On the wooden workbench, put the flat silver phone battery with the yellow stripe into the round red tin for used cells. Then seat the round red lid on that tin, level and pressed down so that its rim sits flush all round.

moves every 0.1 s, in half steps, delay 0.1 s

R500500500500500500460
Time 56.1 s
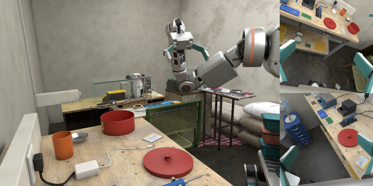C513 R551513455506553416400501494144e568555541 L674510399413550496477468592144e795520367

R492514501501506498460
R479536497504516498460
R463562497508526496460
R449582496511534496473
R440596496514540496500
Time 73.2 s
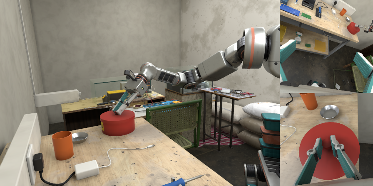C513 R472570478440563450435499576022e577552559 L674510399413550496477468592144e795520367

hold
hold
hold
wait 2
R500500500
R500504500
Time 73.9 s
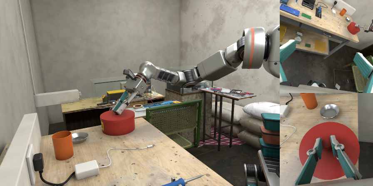C513 R472569478441564450435500576022e576551559 L674510399413550496477468592144e795520367

R500506500
R500504500500500500540
R500502500500500500540
R500502500500500500540
R500502500500500500540
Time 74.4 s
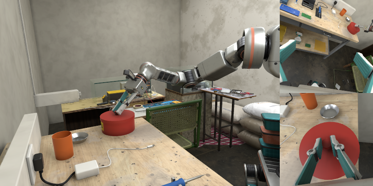C513 R472570478441563450435500576027e576551559 L674510399413549496477468592144e795520367

R500502500500500500530
hold
R502496501
R508474506
R515446513
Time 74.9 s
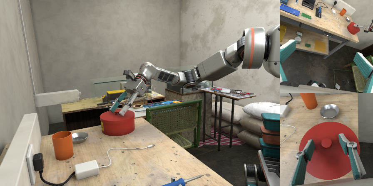C513 R472570478441563450435500576066e576551559 L674510399413550496477468592144e795520367

R529418525
R541402535
R550400543
R555408547
R547428540
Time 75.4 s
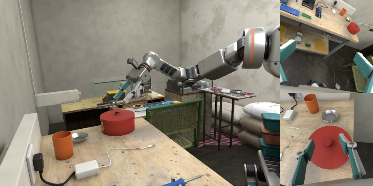C513 R479552484440563450435499576066e579546566 L674510399413549496477468592144e795520367

R537448531
R521472518
R511488509
hold
hold
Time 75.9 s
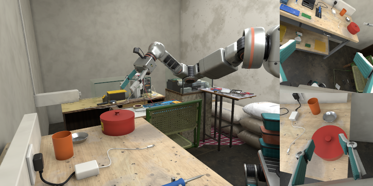C513 R486544489441563450435499576066e581545569 L674510399413550496477468592144e795520367

hold
hold
hold
hold
hold
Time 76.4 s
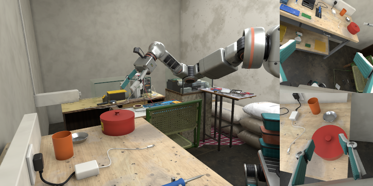C513 R486544489441563450435500576066e581545569 L674510399413550496477468592144e795520367

hold
hold
hold
hold
hold
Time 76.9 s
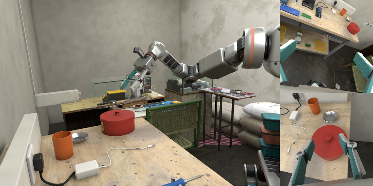C513 R486544489441563450435500576066e581545569 L674510399413550496477468592144e795520367

done
